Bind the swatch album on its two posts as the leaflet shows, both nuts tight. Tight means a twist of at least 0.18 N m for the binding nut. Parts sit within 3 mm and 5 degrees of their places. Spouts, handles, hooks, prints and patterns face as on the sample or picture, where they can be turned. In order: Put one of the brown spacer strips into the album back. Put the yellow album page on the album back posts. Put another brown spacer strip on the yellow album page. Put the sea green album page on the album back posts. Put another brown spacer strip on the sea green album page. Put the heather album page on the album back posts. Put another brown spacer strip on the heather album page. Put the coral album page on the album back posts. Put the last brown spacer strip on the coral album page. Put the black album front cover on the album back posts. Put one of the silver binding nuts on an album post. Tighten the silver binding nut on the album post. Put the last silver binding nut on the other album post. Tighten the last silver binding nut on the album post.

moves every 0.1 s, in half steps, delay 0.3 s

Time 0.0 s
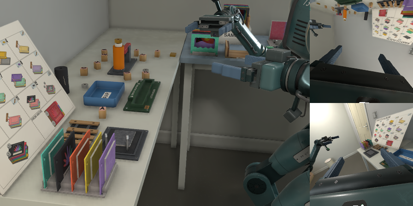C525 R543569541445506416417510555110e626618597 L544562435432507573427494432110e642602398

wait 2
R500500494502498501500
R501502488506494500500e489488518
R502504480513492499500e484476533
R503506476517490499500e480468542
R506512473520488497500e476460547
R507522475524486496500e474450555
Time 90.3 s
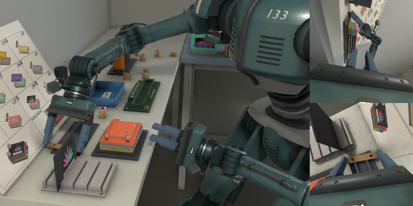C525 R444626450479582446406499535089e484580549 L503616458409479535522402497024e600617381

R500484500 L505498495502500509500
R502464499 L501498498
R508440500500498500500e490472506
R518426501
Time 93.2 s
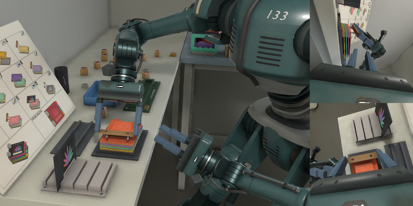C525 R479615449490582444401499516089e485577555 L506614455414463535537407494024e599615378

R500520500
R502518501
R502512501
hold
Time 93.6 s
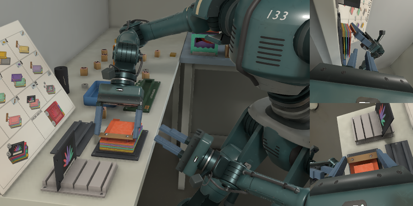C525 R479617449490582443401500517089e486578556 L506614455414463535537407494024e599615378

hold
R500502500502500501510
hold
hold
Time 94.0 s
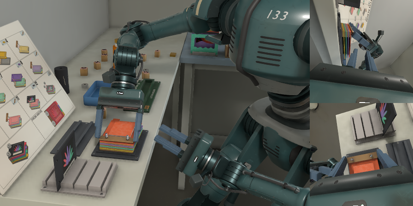C525 R479619449490582443401500517089e486579556 L506614455414463535537407494024e599615378

hold
R500492500e498492501
R500478500e494484500
R498452499
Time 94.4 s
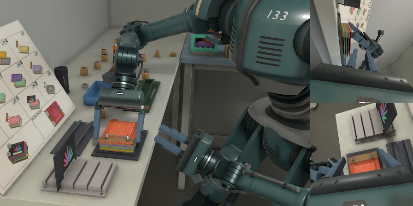C525 R479619449490582444401500516099e486579556 L506614455414463535537407494024e599615378

R499424498
R493418494
R484434489
R464460479500500500460
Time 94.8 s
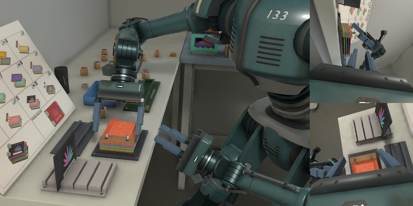C525 R479612449490582444401499516099e485577555 L506614455414463535537407494024e599615378

R441482467500500500460
R427496458500500500460
R419500454500500500460
R429500459500500500460
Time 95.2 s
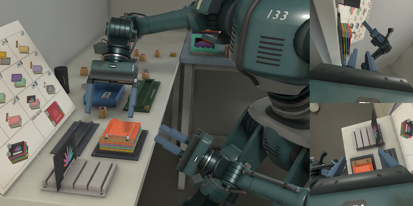C525 R474600446490582444401499516091e482572552 L506614455414463535537407494024e599615378

R447500468499500502460
R466500482499500502460
R484500491
hold
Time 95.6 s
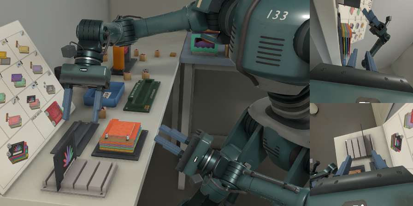C525 R458600437491582444401500516055e478572541 L506614455414463535537407494024e599615378

hold
hold
hold
R499506498
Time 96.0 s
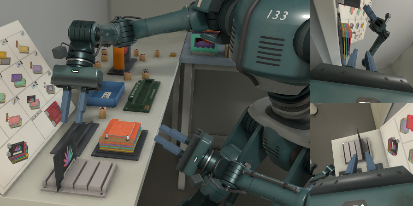C525 R455600435491582444401500516020e478572537 L506614455414463535537407494024e599615378

R497510495
R498518491
R498524487
R498530487
R498532487
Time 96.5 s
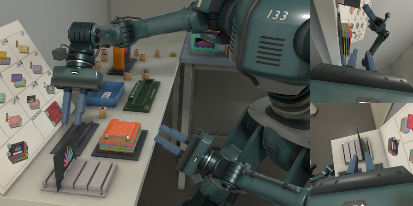C525 R455601435490582444401500516020e478572537 L506614455414463535537407494024e599615378

R498532487
R498532487
R498524491
R502514494
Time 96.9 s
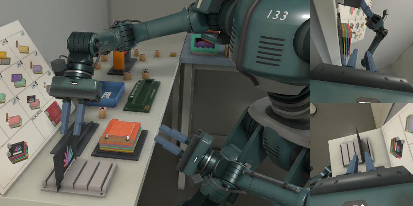C525 R454607432491582444401500516020e478575535 L506614455414463535537407494024e599615378

R501506498
hold
hold
R498500499500502500480
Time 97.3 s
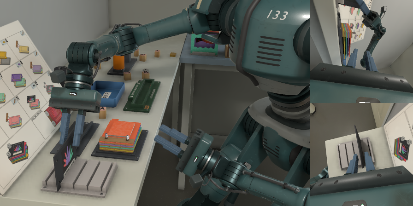C525 R454612430490582444401500516020e479577533 L506614455414463535537407494024e599615378

hold
R500500500
hold
hold
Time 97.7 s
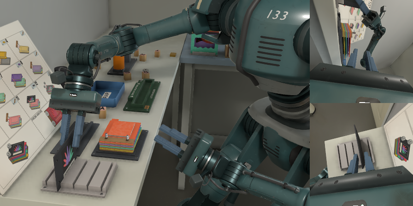C525 R454612430490582444401500517014e479577533 L506614455414463535537407494024e599615378

hold
R500498500
R500490500
R500476500
R498456501
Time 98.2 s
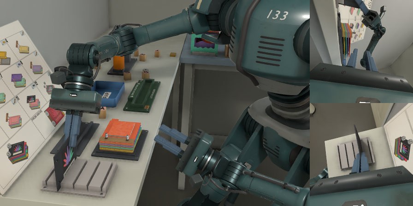C525 R454612430490582444401500517001e479577533 L506614455414463535537407494024e599615378

R498438499
R501422498
R502416499
R503424503499500498500
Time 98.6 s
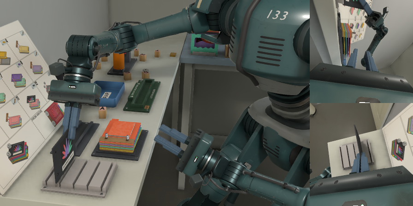C525 R454605430490582444401500517001e478575533 L506614455414463535537407494024e599615378

R508440509498500493500
R516464517498500487500e498482514
R526484526497500480500
R537498538496500472500
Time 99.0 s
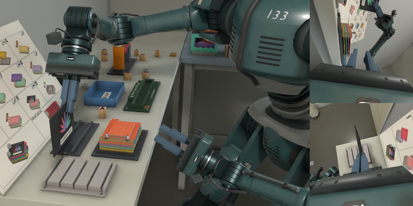C525 R454589430491582443401501517001e476568531 L506614455414463535537407494024e599615378

R545504546493500465500
R548506549494500463500
R550506550494500463500 L500496500501500502500
R550506550494500463500 L499490498500500506500
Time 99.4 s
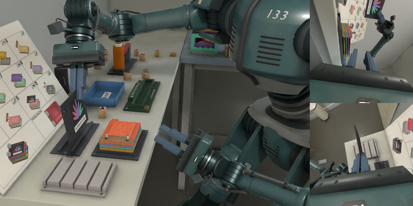C525 R461586437505581441403518517001e476567536 L506614455414463535537407494024e599614378

R548504549494500463500 L497484497501500511500
R548504549494498463500 L495474496502500513500
R548504549494498463500 L495468496503500518500
R547502547493500465500 L493462496503500520500
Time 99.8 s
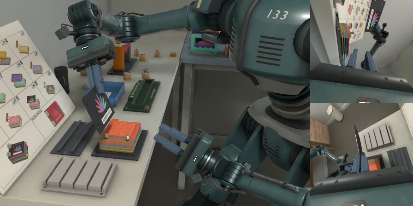C525 R472587448526573437412544515001e480571548 L506613454415461535540409494024e598614378

R544502544495500467500 L493464496503502520500
R535502537496500472500 L493464494503500520500
R525502528498500479500 L493466494503500520500
R514502516499500487500 L495470496503500518500
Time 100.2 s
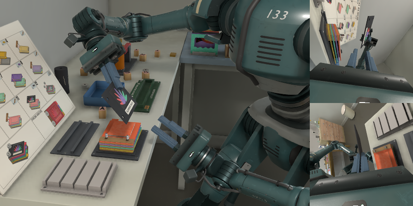C525 R482587458544561434426567512001e486574560 L505606453421449534551415491024e595614378

R507500506 L497478497502500513500
L499488498
L498496499
R500500500
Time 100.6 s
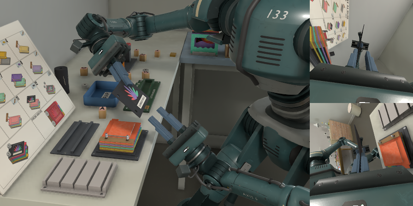C525 R487588463552553433436576511001e491574566 L504599452429438533562423490024e590613378

hold
R500500500498500499500
hold
hold
L495500503502500501491
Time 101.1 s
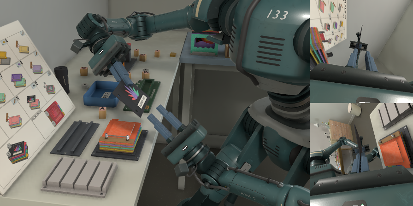C525 R487588463552553433436576511001e491574566 L503598452430437533564424490024e589613379

L491498504504502501500
L481496507504502501500
L475496507504502501500
L474492509504502501500
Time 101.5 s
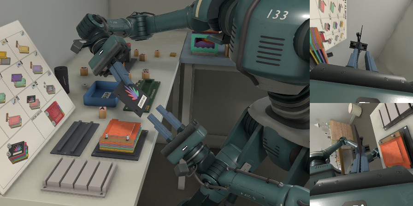C525 R487588463552553433436576511001e491574567 L503598452430437533564424489018e589613379

L479488509
L483488508
L489492503500500500500
L495496503
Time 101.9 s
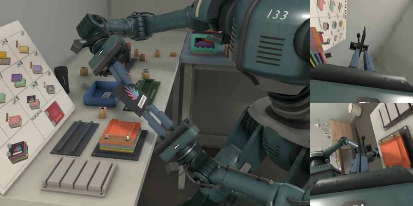C525 R487588463552553433436576511001e491574567 L498597454431435532564425486015e585614382

hold
hold
L500500500500500500485
hold
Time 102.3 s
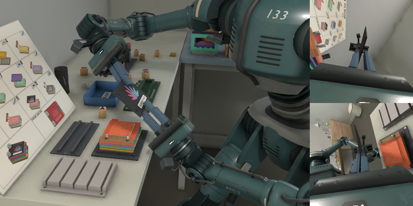C525 R487588463552553433436576511001e491574567 L496595455431435532564425485015e583614383

hold
hold
R500500500500500500522
hold
